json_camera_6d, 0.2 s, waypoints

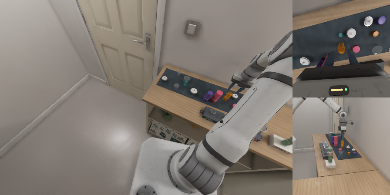R 564 -47 757, 0 56 83, 81 48 -33, 41. Base. Camera 1569, 0 -56 -83
{"arm": {"position": [0.564, -0.047, 0.757], "rotation": [0.582, -0.674, 0.455, 0.813, 0.482, -0.326], "gripper": 0.041}, "base": [0.000, 0.000, 0.000]}

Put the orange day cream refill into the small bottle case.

{"arm": {"position": [0.564, -0.047, 0.757], "rotation": [0.577, -0.676, 0.458, 0.817, 0.478, -0.323], "gripper": 0.041}, "base": [0.000, 0.000, -0.001]}
